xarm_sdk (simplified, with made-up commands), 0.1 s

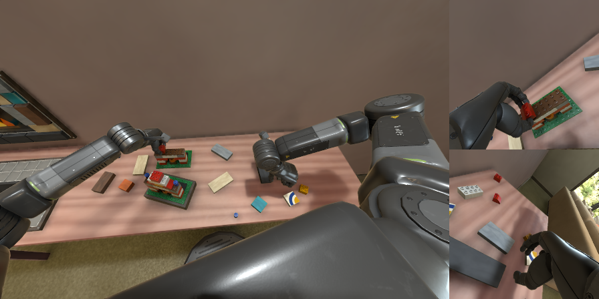R 251 -329 68, -2 4 -100, -31 -95 -3, 43, tips 15 18 124, 23 76 125, 6 76 125, -10 40 66, -22 39 59. L 531 89 115, 0 -1 -100, -95 31 -1, 26, tips 15 -25 124, 24 -67 125, 6 -66 126, -10 -42 56, -22 -42 51. Base. Head -20 54. Camera 61 -26 663, 55 -20 -81, -34 -94 0
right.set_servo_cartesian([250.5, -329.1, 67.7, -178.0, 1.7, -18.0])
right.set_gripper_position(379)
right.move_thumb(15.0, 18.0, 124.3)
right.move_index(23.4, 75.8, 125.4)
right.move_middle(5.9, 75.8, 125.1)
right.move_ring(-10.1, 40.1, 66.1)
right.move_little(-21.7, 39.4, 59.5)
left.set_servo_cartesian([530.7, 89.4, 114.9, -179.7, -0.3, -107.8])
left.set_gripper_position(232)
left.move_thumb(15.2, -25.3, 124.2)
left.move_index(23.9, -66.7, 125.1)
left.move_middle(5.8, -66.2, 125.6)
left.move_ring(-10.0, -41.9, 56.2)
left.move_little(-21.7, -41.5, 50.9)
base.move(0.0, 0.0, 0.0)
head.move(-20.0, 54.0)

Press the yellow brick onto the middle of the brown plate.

right.set_servo_cartesian([231.3, -365.3, 61.5, -179.0, 1.2, -27.5])
right.set_gripper_position(380)
right.move_thumb(15.1, 17.9, 124.3)
right.move_index(23.4, 76.0, 125.4)
right.move_middle(5.9, 76.0, 125.2)
right.move_ring(-10.4, 40.2, 65.8)
right.move_little(-21.2, 39.5, 59.7)
left.set_servo_cartesian([530.7, 89.3, 115.0, -179.7, -0.3, -107.8])
left.set_gripper_position(103)
left.move_thumb(17.3, -46.3, 118.2)
left.move_index(22.6, -56.1, 122.2)
left.move_middle(5.4, -54.7, 121.5)
left.move_ring(-10.1, -42.1, 56.0)
left.move_little(-21.4, -41.6, 50.8)
base.move(-0.1, -0.1, 0.0)
